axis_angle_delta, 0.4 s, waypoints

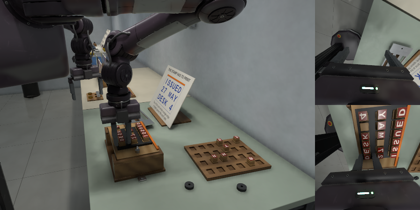R 249 -124 851, 0 0 -100, 92 -40 0, 28. L 330 256 891, 0 0 -100, 99 -13 0, 110. Base. Camera -87 -661 1203, 63 69 -36, 74 -67 -1

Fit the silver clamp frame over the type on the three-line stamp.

right position: 0.0 0.1 5.3; rotation: 0.30 -0.83 -0.47 0.2
left position: 0.0 0.0 0.0
base: 0.0 0.0 0.0
